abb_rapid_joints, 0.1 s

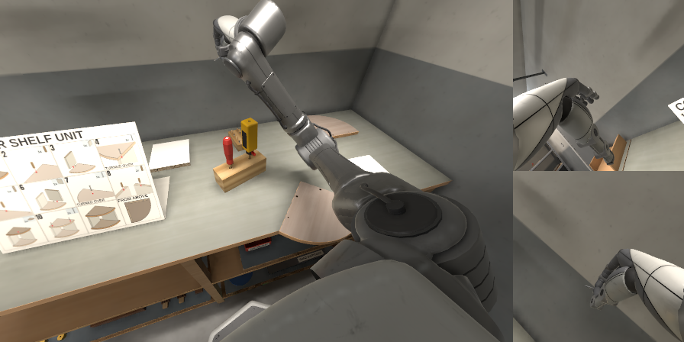R joints 52 41 -10 117 19 -85 32, 727 -301 369, 65 -5 -76, 76 3 65, 0, tips 18 44 123, 19 57 124, 7 48 71, -11 45 63. L joints 41 42 16 123 15 -86 9, 643 497 391, 69 32 -65, -68 -2 -73, 104, tips 9 10 133, 25 -112 135, 7 -113 135, -11 -113 131. Torso joints 632. Base. Head -33 45. Camera 124 -43 513, 59 -38 -71, -54 -84 0
T_ROB_R: MoveAbsJ [51.7,40.9,-9.6,117.1,18.7,-85.5,31.9], vmax, fine, tool0;
T_ROB_R: g_MoveTo 0.0;
T_ROB_R: Set_thumb [18.5,43.6,122.6];
T_ROB_R: Set_index [19.5,56.6,123.9];
T_ROB_R: Set_middle [7.3,47.6,70.8];
T_ROB_R: Set_ring [-10.7,45.4,62.7];
T_ROB_L: MoveAbsJ [40.5,41.8,15.7,122.9,15.0,-86.1,9.2], vmax, fine, tool0;
T_ROB_L: g_MoveTo 103.7;
T_ROB_L: Set_thumb [8.8,9.9,133.1];
T_ROB_L: Set_index [24.9,-112.4,134.9];
T_ROB_L: Set_middle [6.5,-112.6,135.3];
T_ROB_L: Set_ring [-11.4,-113.2,131.3];
Set_torso [632.4];
Set_base [0.0,0.0,0.0];
Set_head [-32.8,45.4];

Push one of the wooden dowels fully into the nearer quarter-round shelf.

T_ROB_R: MoveAbsJ [51.7,40.9,-9.6,117.1,18.8,-85.5,31.9], vmax, fine, tool0;
T_ROB_R: Set_thumb [18.5,47.6,121.1];
T_ROB_R: Set_index [19.7,53.8,122.7];
T_ROB_R: Set_middle [7.2,47.7,72.2];
T_ROB_R: Set_ring [-10.8,45.0,64.6];
T_ROB_L: Set_middle [6.5,-112.5,135.3];
